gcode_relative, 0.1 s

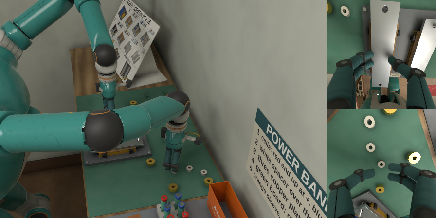R 586 -199 860, 1 1 -100, -50 -86 -1, 25, tips 0 -21 129, 12 21 130, -12 20 130. L 417 59 898, 0 0 -100, 1 -100 0, 31, tips 0 23 145, 12 -25 146, -12 -25 146. Base. Camera 331 -1036 1690, 20 79 -58, 97 -24 1

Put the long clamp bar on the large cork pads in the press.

T1 G91 G1 X0.0 Y0.0 Z0.0 A0.0 B0.0 C0.0 S24.3
T2 G91 G1 X0.0 Y0.0 Z-1.0 A0.0 B0.0 C0.0 S16.4
